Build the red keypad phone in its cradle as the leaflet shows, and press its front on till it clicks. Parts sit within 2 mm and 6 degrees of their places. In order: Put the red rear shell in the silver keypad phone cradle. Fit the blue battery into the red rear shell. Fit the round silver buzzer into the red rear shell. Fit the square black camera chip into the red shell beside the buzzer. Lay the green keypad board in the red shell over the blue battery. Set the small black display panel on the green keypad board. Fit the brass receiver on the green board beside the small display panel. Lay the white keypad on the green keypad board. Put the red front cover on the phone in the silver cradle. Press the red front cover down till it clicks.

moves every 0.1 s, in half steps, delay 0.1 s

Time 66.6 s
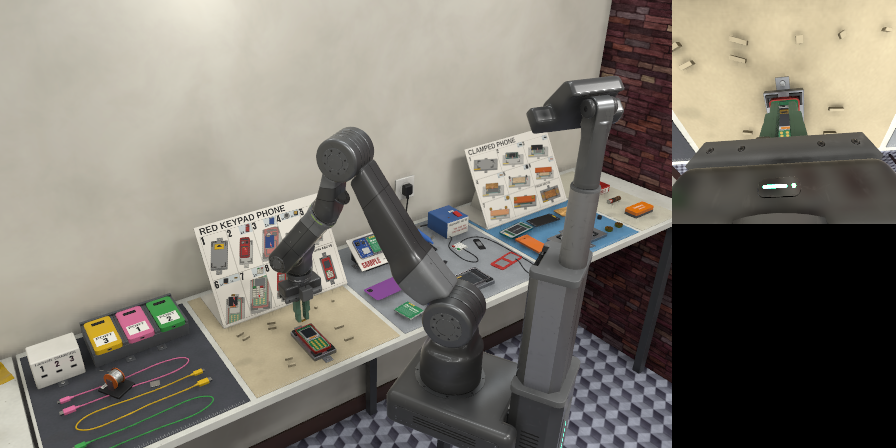C528 R470767604500600500585500552013e503630568

hold
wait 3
R501512502
R501524502501498502500
R501526502
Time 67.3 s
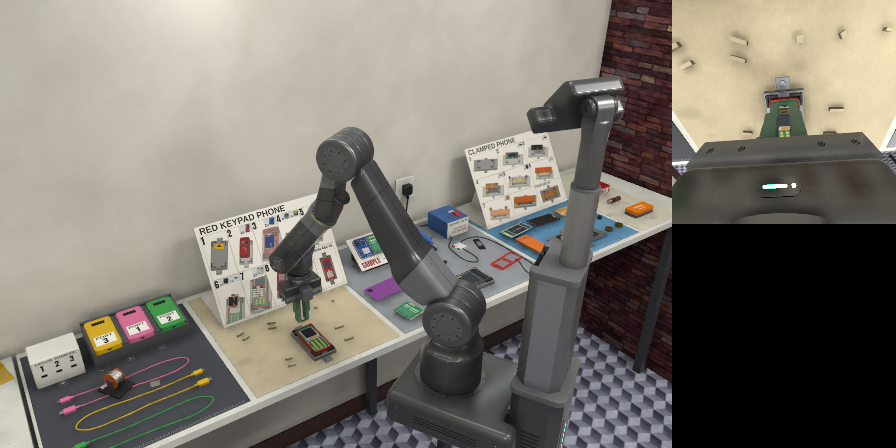C528 R470768604500600500585500552013e502630568

R503520497
R503514497
R502512499
hold
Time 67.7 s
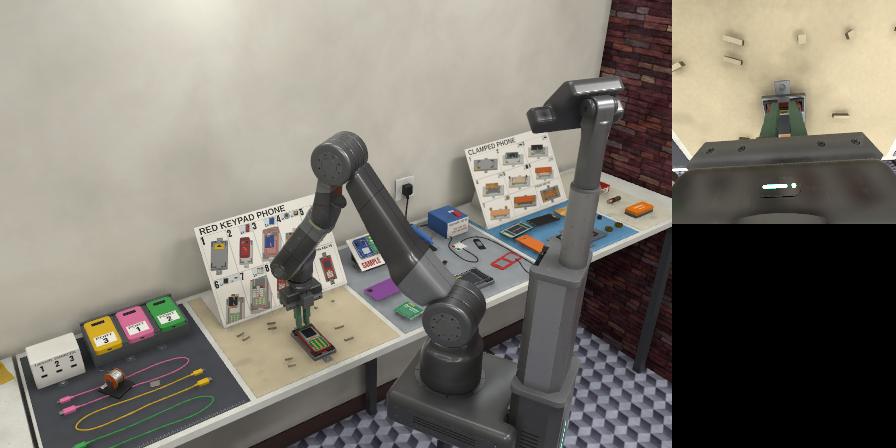C528 R470773604500600501585500553013e499633570

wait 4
R502500499500500500510
R502500499500500500506
hold
hold
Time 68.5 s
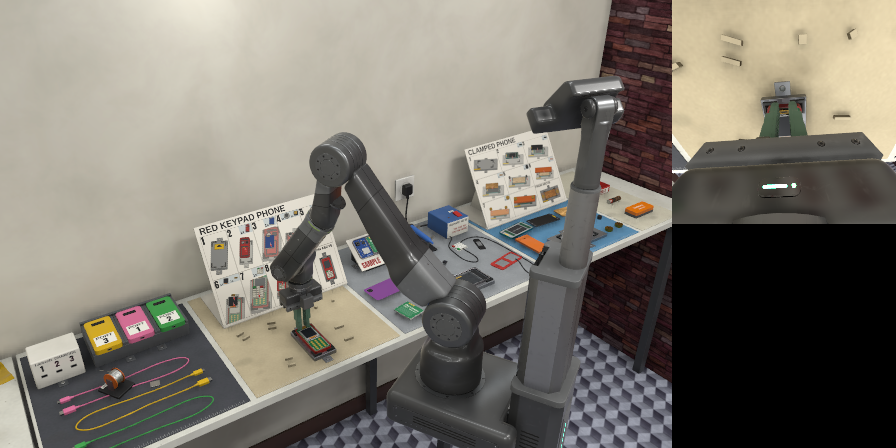C528 R469774604500600501585500553013e499634570

hold
hold
hold
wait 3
R503482500
